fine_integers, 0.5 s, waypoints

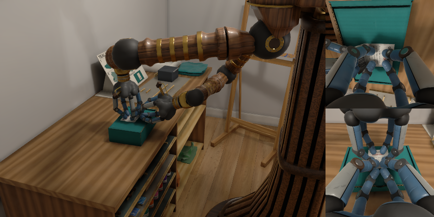R 627 13 111, 91 3 -41, -27 -72 -64, 11, tips 0 -14 179, 14 0 179, -1 16 179, -17 3 179. L 696 21 95, -10 0 -100, 66 75 -7, 31, tips 0 21 179, 29 0 182, 0 -29 182, -22 0 179. Base. Camera 46 1281 803, 32 -84 -43, -94 -35 0
62734,1343,11126,-21713,8540,-13772,1055,0,-1440,17888,1410,14,17899,-131,1575,17906,-1671,314,17893,69573,2142,9503,-10733,-28561,589,3086,0,2147,17869,2883,-47,18168,6,-2899,18155,-2235,-24,17880,0,0,0

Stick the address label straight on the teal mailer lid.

61827,1347,11488,-21823,8663,-13543,2130,0,-1945,17851,1998,1,17898,93,2202,17856,-2268,-125,17828,69358,2183,8640,-10726,-28513,625,4001,0,2855,18232,2800,-126,18203,-1,-3054,18292,-2592,-19,18043,-13,5,4
